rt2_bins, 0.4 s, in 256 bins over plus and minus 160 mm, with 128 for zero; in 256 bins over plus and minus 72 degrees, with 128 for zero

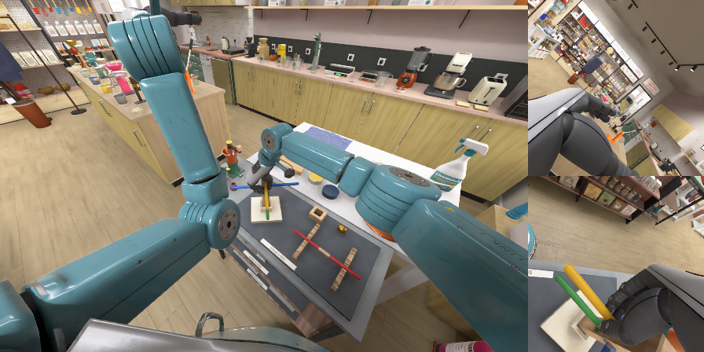R 521 59 208, 26 -30 -92, -19 92 -35, 6, tips 15 36 124, 24 57 126, 7 57 125. L 569 268 656, 99 -15 5, -15 -99 0, 96, tips 15 12 123, 21 -106 124, 4 -106 125. Base. Camera 102 11 673, 72 9 -69, 13 -99 0

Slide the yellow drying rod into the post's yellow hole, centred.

0 129 128 128 128 128 128 255 127 126 129 129 129 129 129 129 129 128 128 128 128 128 128 0 128 128 128 128 128 128 128 128 128 128 128 128
